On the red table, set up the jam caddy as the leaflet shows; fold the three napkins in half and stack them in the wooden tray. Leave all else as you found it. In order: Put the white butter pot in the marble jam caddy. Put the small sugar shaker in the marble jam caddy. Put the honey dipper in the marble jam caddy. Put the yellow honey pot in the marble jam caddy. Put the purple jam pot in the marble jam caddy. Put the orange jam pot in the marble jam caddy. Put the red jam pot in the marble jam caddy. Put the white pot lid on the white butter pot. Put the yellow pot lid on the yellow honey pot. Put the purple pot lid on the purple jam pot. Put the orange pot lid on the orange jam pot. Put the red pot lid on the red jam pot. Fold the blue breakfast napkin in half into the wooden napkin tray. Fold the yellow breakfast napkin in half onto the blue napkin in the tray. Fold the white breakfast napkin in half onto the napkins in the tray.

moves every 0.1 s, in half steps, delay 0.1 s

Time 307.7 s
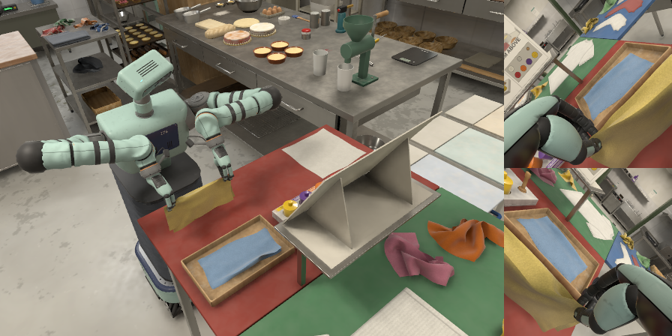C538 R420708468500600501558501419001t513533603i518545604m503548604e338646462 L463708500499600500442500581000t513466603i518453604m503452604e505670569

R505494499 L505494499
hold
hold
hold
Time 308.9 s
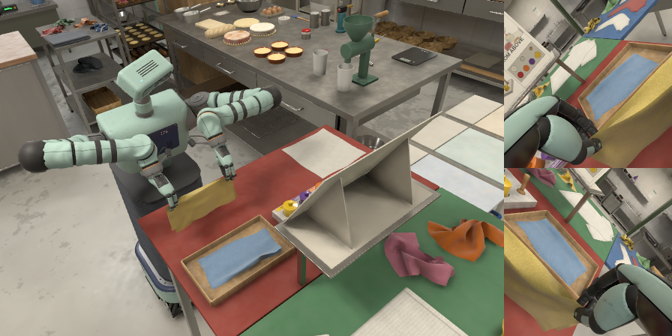C538 R421707468500600500558500419001t513533603i518545604m503548604e338646462 L464707499500600499441500581000t513465603i518453604m503452604e505670569

hold
hold
hold
hold
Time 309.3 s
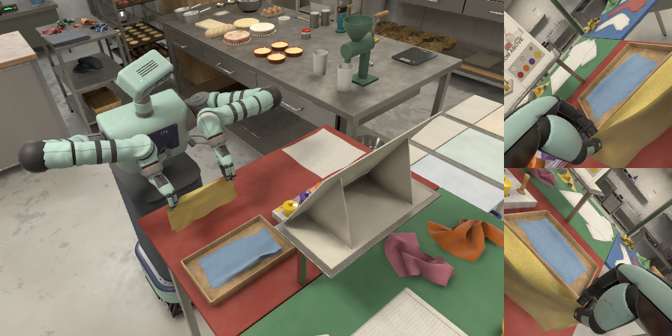C538 R421707468500600500558500419001t513533603i518545604m503548604e338646462 L464707499500600499441500581000t513465603i518453604m503452604e505670569

hold
hold
hold
hold
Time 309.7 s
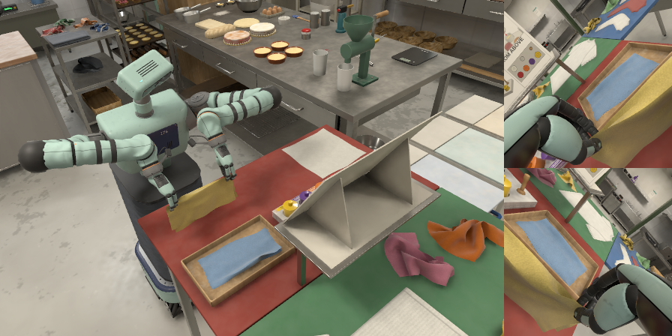C538 R421707468500600500558500419001t513533603i518545604m503548604e338646462 L464707499500600499441500581000t513465603i518453604m503452604e505670569

hold
hold
hold
hold
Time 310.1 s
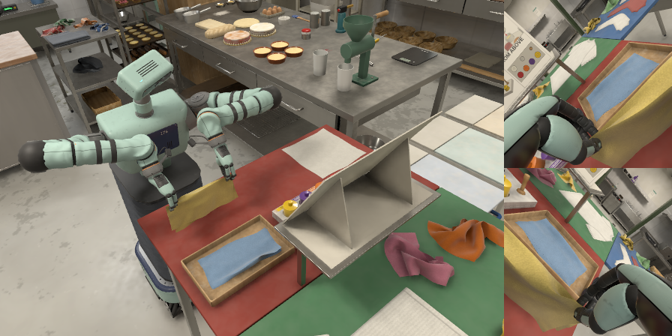C538 R421707468500600500558500419001t513533603i518545604m503548604e338646462 L464707499500600499441500581000t513465603i518453604m503452604e505670569

hold
hold
hold
hold
